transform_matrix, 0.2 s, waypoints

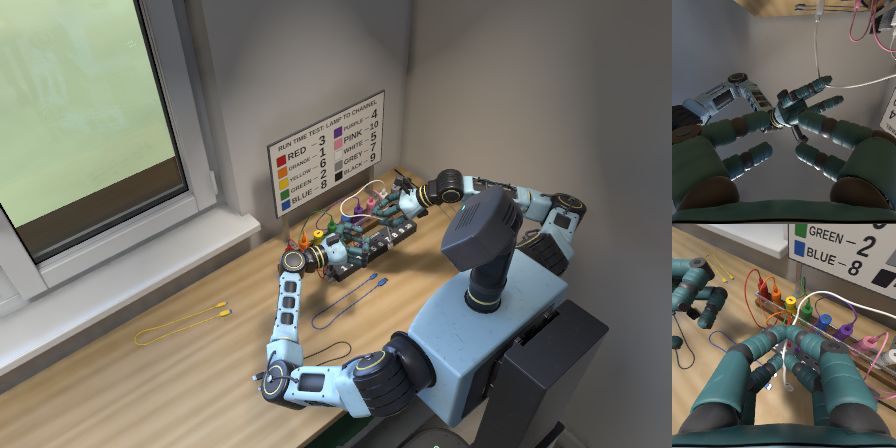R 513 -173 217, 61 50 -61, 61 -79 -4, 0, tips 19 -3 132, 19 8 133, -19 6 132, -19 -6 132. L 461 -81 232, -20 -98 -3, 98 -20 0, 24, tips 19 20 109, 19 -20 109, -19 -19 109, -19 19 109. Base. Camera -286 624 1294, 56 -44 -70, -64 -77 -2
right matrix: 0.503 0.608 0.614 0.513 0.347 -0.793 0.501 -0.173 0.792 -0.039 -0.609 0.217; gripper: 0.000; thumb: 0.019 -0.003 0.132; index: 0.019 0.008 0.133; middle: -0.019 0.006 0.132; ring: -0.019 -0.006 0.132
left matrix: 0.007 0.980 -0.198 0.461 0.030 -0.198 -0.980 -0.081 -1.000 0.001 -0.031 0.232; gripper: 0.024; thumb: 0.019 0.020 0.109; index: 0.019 -0.020 0.109; middle: -0.019 -0.019 0.109; ring: -0.019 0.019 0.109
base: 0.000 0.000 0.000

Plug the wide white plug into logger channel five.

right matrix: 0.354 0.787 0.504 0.493 0.381 -0.614 0.691 -0.174 0.854 -0.053 -0.517 0.253; thumb: 0.019 0.009 0.126; index: 0.019 -0.011 0.124; middle: -0.019 -0.010 0.124; ring: -0.019 0.010 0.125
left matrix: 0.009 0.980 -0.197 0.460 0.031 -0.197 -0.980 -0.081 -0.999 0.002 -0.032 0.232; gripper: 0.023
